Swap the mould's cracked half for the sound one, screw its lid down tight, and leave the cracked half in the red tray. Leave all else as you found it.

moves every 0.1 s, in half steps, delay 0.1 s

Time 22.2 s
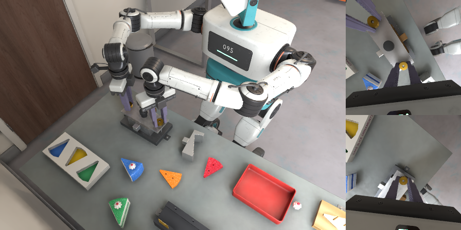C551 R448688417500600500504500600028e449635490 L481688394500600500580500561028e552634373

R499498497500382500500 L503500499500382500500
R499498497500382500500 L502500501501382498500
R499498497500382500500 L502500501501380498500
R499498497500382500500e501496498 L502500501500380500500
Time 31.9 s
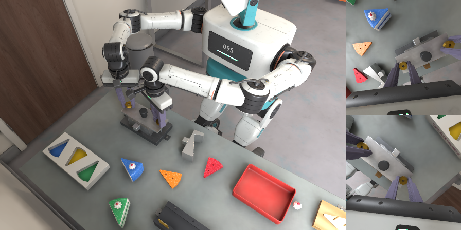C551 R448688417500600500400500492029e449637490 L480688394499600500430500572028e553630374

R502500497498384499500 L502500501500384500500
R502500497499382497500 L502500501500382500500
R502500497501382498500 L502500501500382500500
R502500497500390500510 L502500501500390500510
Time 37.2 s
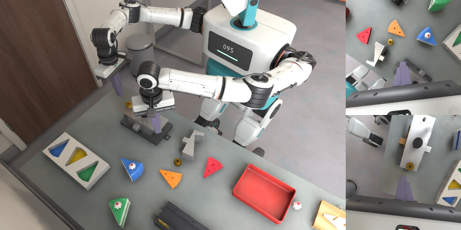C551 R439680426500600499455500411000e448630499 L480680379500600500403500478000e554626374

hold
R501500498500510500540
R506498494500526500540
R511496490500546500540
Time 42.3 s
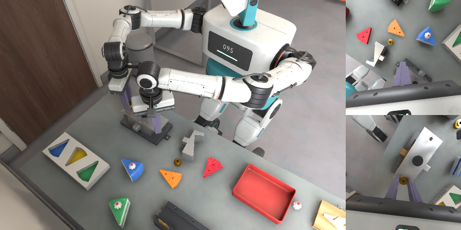C551 R448687417500600500483500401029e449633491 L480680379500600500403500478000e554626374

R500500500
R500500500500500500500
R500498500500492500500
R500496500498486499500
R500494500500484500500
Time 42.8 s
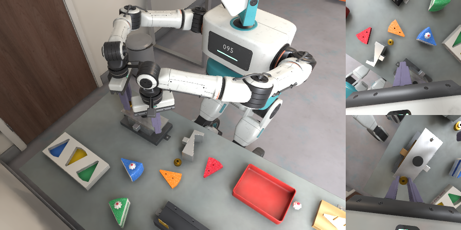C551 R448687416500600500486500401029e450632490 L480680379500600500403500478000e554626374

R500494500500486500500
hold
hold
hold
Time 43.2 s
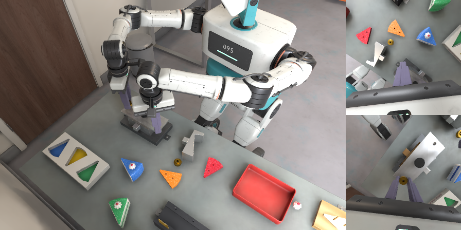C551 R448686416500600500496500400029e450632491 L480680379500600500403500478000e554626374

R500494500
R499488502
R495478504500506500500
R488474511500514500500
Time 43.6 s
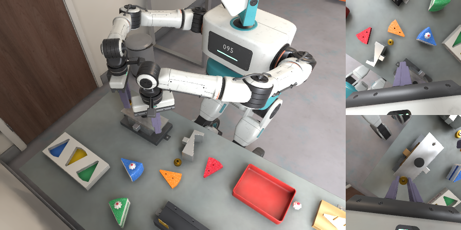C551 R448684417500600500495500400029e450632491 L480680379500600500403500478000e554626374

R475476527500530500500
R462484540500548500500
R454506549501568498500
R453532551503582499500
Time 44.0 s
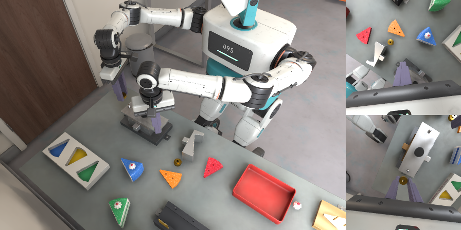C551 R441679423500600499466499406029e449630495 L480680379500600500403500478000e554626374

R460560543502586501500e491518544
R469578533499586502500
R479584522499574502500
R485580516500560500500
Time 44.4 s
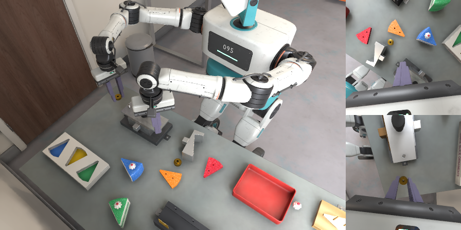C551 R433694432500600500416500446029e447634505 L480680379500600500403500478000e554626374

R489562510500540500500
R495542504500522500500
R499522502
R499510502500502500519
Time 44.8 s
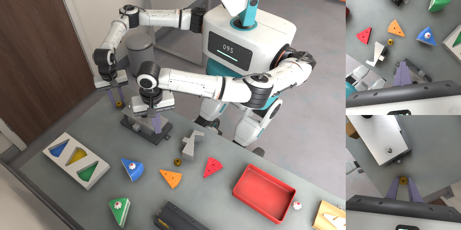C551 R431706434500600500405500470029e446640507 L480680379500600500403500478000e554626374

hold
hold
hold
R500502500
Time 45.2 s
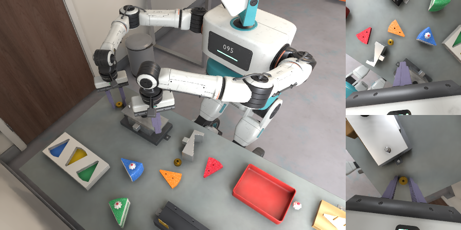C551 R431707434500600500405500470048e446641508 L480680379500600500403500478000e554626374

hold
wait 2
R500494500 L507496497499510502500
R501484498500502500500 L516494494497522505500
R506468494496506502500 L531490484492536512500
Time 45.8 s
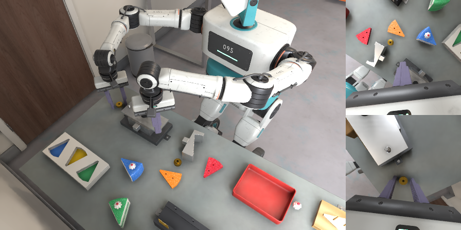C551 R431707434500600500405500470048e446641508 L481680379500600500402500481000e555626373

R514452490493512503508 L545490479489552514500
R522432484490524505500 L559490474483566515500
R533418474484534506500 L569492471479576515500
R548416466480540506500e507462512 L574492469472578513500
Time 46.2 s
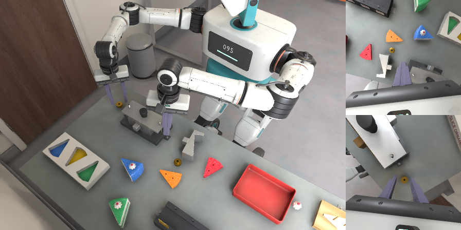C551 R434696432497600495402496480048e446637509 L490678375488599493402490519000e570624362

R556422460477544506500 L573492471472576510500
R568440453473546504500 L564494475471568508500
R578458445473546502500 L555496478473558504500
R583474441472544499500 L539498484480542501500
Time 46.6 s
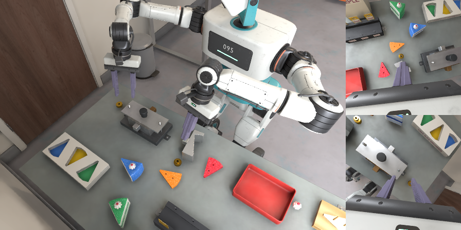C551 R446679423488597480401491514056e448630510 L506676368472594483430492571000e593626352

R579488444472540499500 L524498489487524501500
R562500452478532498500 L510500495496512500500
R543506463485522497500
R522512476492512497500e504494483
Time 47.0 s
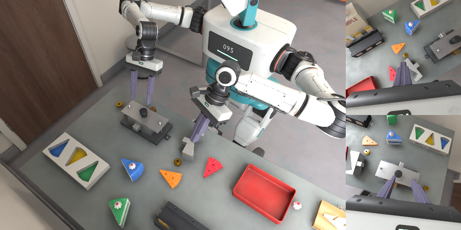C551 R463676411480592466410497544056e449626503 L512676366466592479448500585000e603628350

R506514487497504498500
R499510494
hold
hold
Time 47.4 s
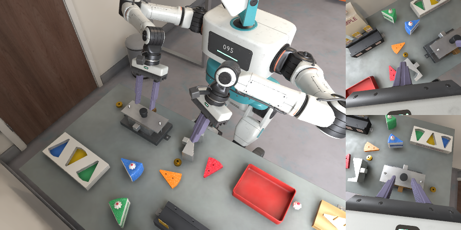C551 R466678408479591463413500549056e449626501 L512676366466592480448500585000e602628350

hold
R499506497
R496512495
R494522491
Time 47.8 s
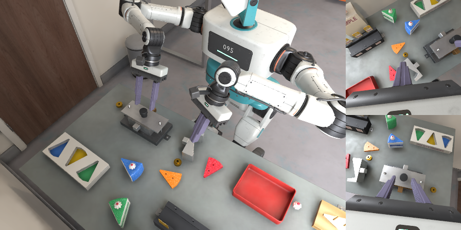C551 R466679407479591463413500548056e449626501 L512676366466592480448500585000e602628350

R493530488
R493532488
R493530488
R495522492
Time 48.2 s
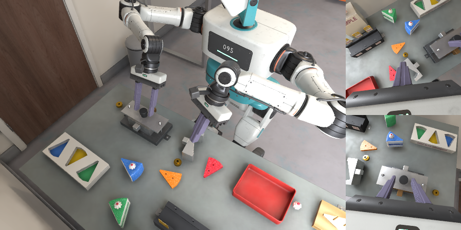C551 R464685405480591463413500548056e449629499 L512676366466592480448500585000e602628350

R496512495
hold
R500502500
R500500500500500500460
R500500500500500500460
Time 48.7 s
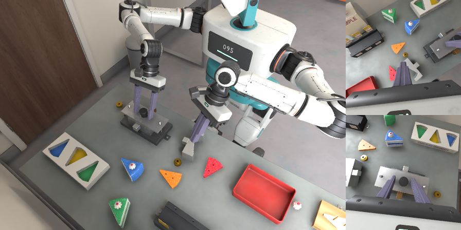C551 R463688404479591463412500548056e448631498 L512676366466592480448500585000e602628350

R500500500500500500460
R500500500500500500460
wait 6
R500496500
R500490500 L499500502500500500540
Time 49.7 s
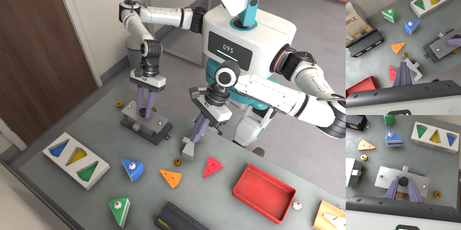C551 R463688404479591463413500548031e448631498 L512676366466592480448500585000e602628350

R500480500 L494500513500498500540
R501470498 L485500526501494498540
R500464500 L471502545502490497540
R499460502 L457504563505488496500
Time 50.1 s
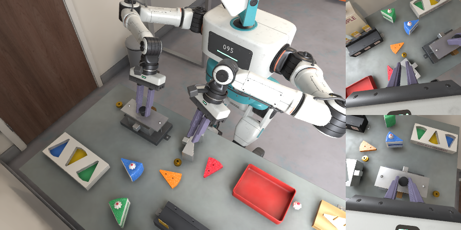C551 R463685404480591464413500549031e449629498 L510676369467592480446499584028e599627351

R493460507 L446504580506484494500e406472535
R481460511 L441504593509482494500e396472547
R459464526 L437504598509482494500e394478558
R438470541 L437506598506480494500
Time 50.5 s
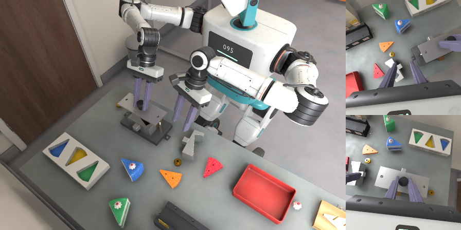C551 R461676405480591463412500548031e449626499 L499677385474595481436498577046e579622358

R419472552 L437504598506480494500
R403472562 L438506596506482494500
R397474564e501510569 L443516589506482494500
R398476566e503510562 L449526579505482496500
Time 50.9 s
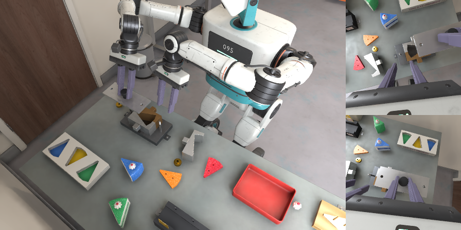C551 R444670416480591463412500548031e448628513 L484678407482597482425499566046e557619375

R410478559499502502500e504508545 L462532556504486498500
R424480548 L473536535502492497500
R445484534 L484532514501496498500
R467490522 L492522502
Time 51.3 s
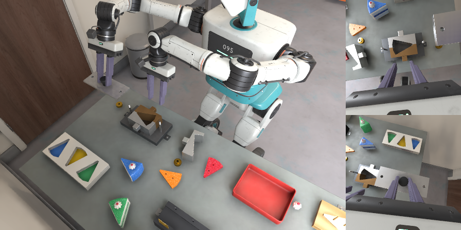C551 R424665429480591463413500549031e449630524 L475685420488598483418500557046e545623388

R485494509 L497512498
R496496502
hold
hold
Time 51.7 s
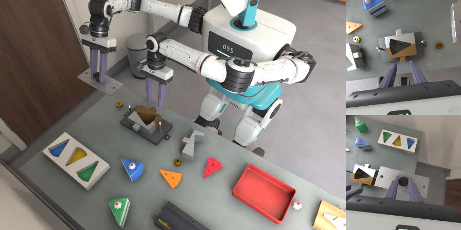C551 R419664432479591463413500549031e449631525 L474688420488598483418500557046e544625389

L500500500
R500498500 L500502500
L499506497
L498514496
L495524492
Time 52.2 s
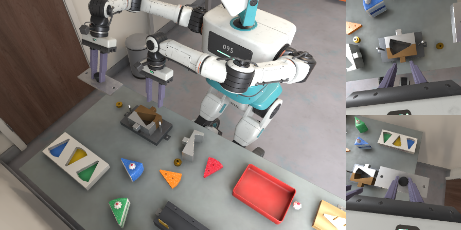C551 R419664432479591463413500549031e449631525 L474689420488598483418500557046e544625388

L494534491
L495536490
L494532491
L494524494
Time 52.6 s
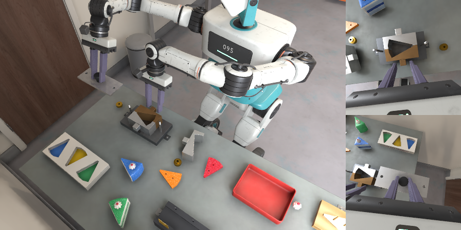C551 R419664432479591463413500549031e449631525 L473696418488598483418500557046e543628387

L498514496
L499506497
hold
hold
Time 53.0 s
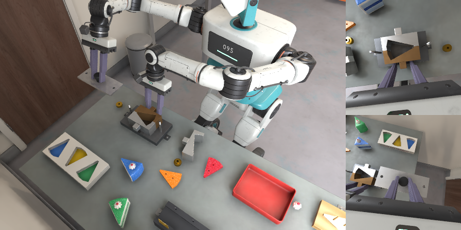C551 R419664432479591463413500549031e449631525 L472699417488598483418500557046e543630387

L502500501500500500460
L502500501500500500460
L500500500500500500460
hold
L500500500500500500475
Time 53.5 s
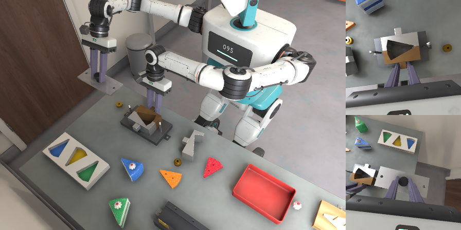C551 R419664432479591463413500549031e449631525 L472699417488598483418500557021e543630387

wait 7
L502494501
L501486503
L501470503
L502456504
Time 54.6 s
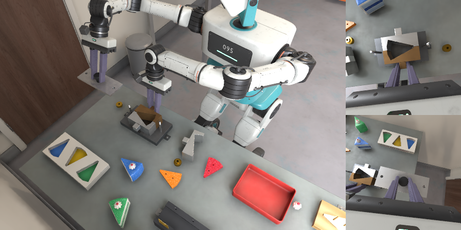C551 R419665432479591463413500549031e449631525 L472698417489598483418500557021e543630387

L502444504
L503440502
L508438498
L516438489
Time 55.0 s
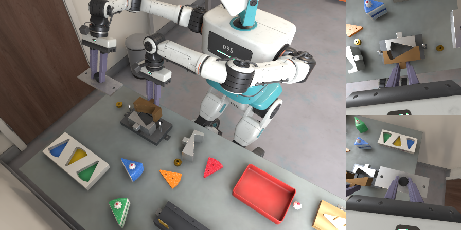C551 R419664432479591463413500549031e449631525 L473686418489598483418500557021e544625388

L533442474
L553454458
L568468442
L581482429500500500500
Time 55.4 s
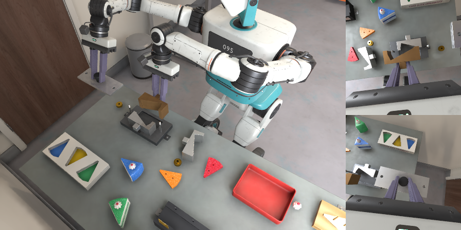C551 R419664432479591463413500549031e449631525 L482675411488598483418500557021e550619382

L589492424
L592496424
L593498422498502499500
L593498422
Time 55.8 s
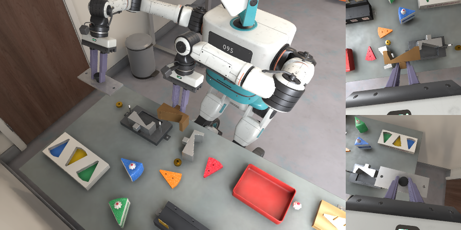C551 R419664432479591463413500549031e449631525 L502674394487598483418499557021e569618365

L593498422
L593498422
L593498422
L593498422
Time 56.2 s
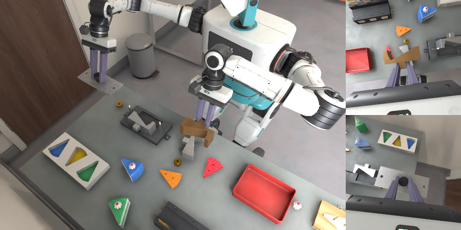C551 R419664432479591463413500549031e449631525 L522674377487598483419499558021e592622354

L593498422e613524487
L591498421500502500500e611526498
L591498421e608532505
L592498424498500499500e598532513
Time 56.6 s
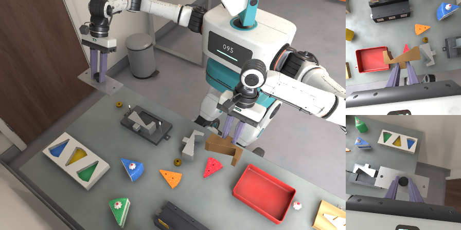C551 R419664432479591463413500549031e449631525 L543674359487598484419499559021e618629351

L591500425e594532520
L587506428
L578522434
L565540444
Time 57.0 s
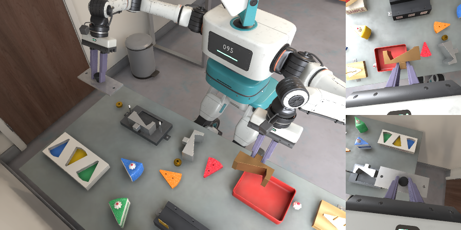C551 R419664432479591463413500549031e449631525 L563676343488598484419499559021e639636355

L546552461
L531552475
L516540486
L505524496499502502500
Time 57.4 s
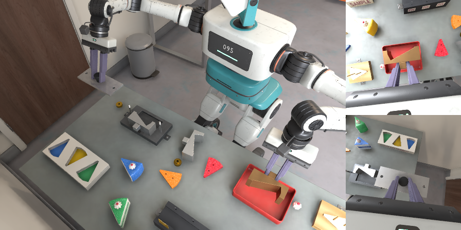C551 R419664432479591463413500549031e449631525 L573687335488598484419500559021e650643360

L500510500
L500502500
hold
hold
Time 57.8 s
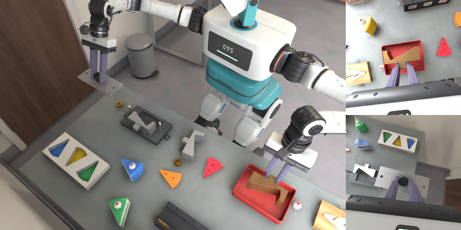C551 R419664432479591463413500549031e449631525 L573690335488598484420500559021e652644361

hold
hold
hold
L499496502
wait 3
L500500500
L500506500
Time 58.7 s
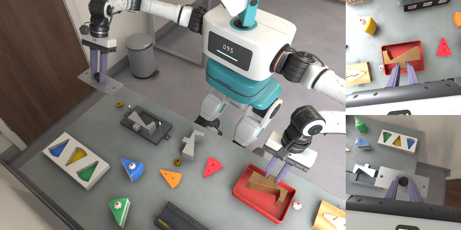C551 R419664432479591463413500549031e449631525 L573690335487598484420500559021e652644361

L502518501
L502526501497500501500
L502530501
L499530502
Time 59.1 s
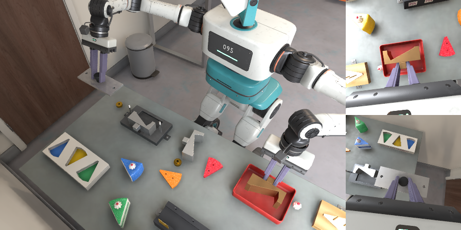C551 R419664432479591463413500549031e449631525 L573695335488598483420500559021e653645362

L500526500
L500518500
L502510501
L502506501500500500525
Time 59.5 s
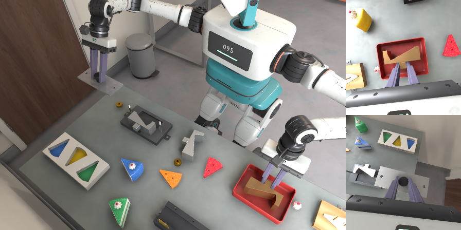C551 R419664432479591463413500549031e449631525 L572701335488598483420500559021e654646362

L500502500
hold
hold
hold
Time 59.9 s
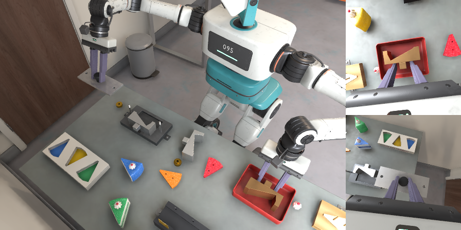C551 R419664432479591463413500549031e449631525 L573702335488598483420500559046e654646362

hold
hold
hold
L502502501
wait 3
L502494501
L502486504
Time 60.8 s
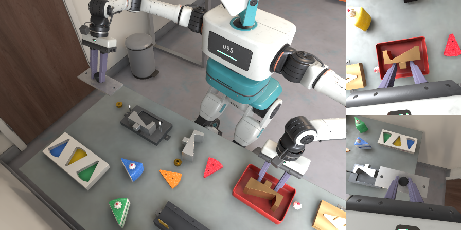C551 R419664432479591463413500549031e449631525 L573702335488598483420500559046e654647362

L503472507
L501458513499504497500
L490442520500514496500
L478430524502524494500
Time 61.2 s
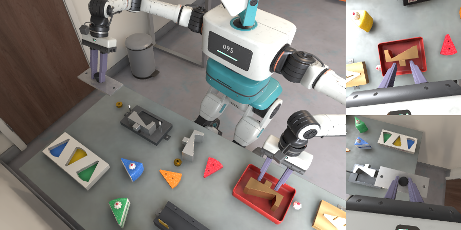C551 R419664432479591463413500549031e449631525 L573696337488598483420501560046e654646362

L458432532501536491500e443462470
L437442543500544488500
L419460552500548488500
L406480558502550489500
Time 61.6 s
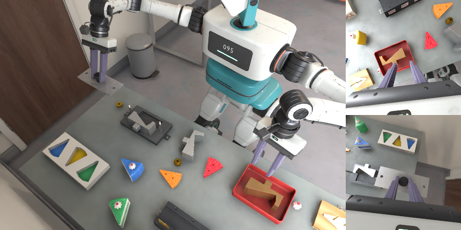C551 R419664432479591463413500549031e449631525 L564681344490599486439505579046e642639356

L401494562504552491500
L397498564504552491500
L397500564503552492500
L397500564504550493500e385478505
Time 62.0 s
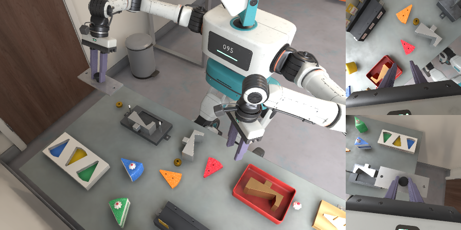C551 R419664432479591463413500549031e449631525 L542679357495599491475507596046e617632350

L397502564506550494500
L398504563505552496500
L407516559505550496500
L419530552504546498500
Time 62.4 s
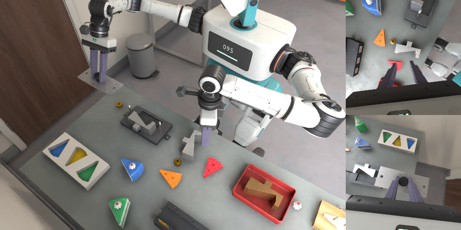C551 R419664432479591463413500549031e449631525 L519679371498600496514504599046e590628352

L438542537503538499500
L462548523503528499500
L481540511503516499500
L493528503
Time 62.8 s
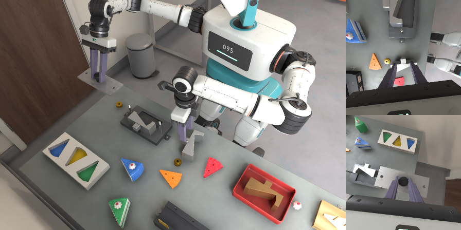C551 R419664432479591463413500549031e449631525 L505688380500600500543500590046e575632357

L500514500
L501506498
hold
hold
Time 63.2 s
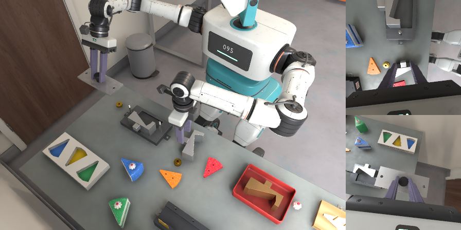C551 R419664432479591463413500549031e449631525 L504692381501600500545500589046e574635357

hold
L502506501
L503514499
L502526497500502500500
L502534497
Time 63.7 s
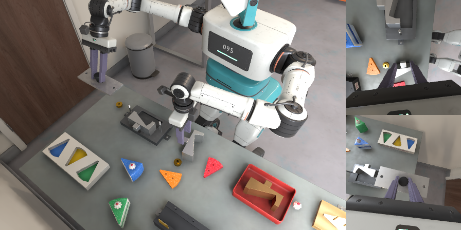C551 R419664432479591463413500549031e449631525 L504693381500600500545500589046e574635356

L504536498
L504534498
L503524499
L500514500
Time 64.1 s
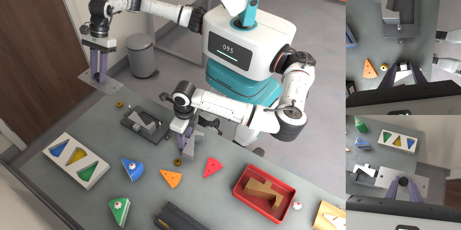C551 R419664432479591463413500549031e449631525 L505701380500600500546500589046e575639355

L500506500
hold
hold
L500500500500500500460
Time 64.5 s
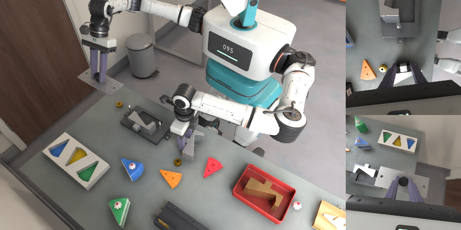C551 R419664432479591463413500549031e449631525 L505703380500600500546500589046e575640355

L500500500500500500460
L500500500500500500460
hold
L500498500500500500460
L501498498500500500478
hold
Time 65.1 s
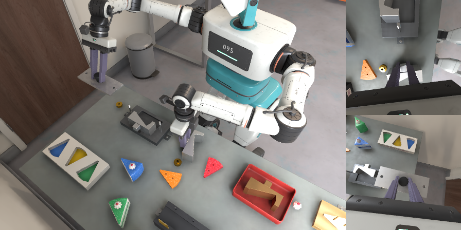C551 R419664432479591463413500549031e449631525 L505703380500600500546500589022e575640355

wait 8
L500496500
hold
hold
L502490501
L499480502500502500500
